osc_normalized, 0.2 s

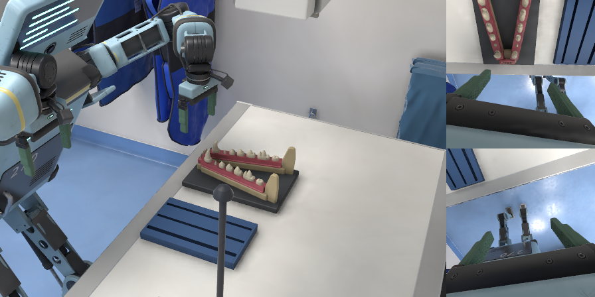R 271 -125 296, 0 0 -100, 0 -100 0, 110. L 413 305 206, 0 0 -100, -18 -98 0, 110. Base. Camera 1052 -907 1015, -35 76 -55, 90 44 3

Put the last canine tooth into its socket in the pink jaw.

done
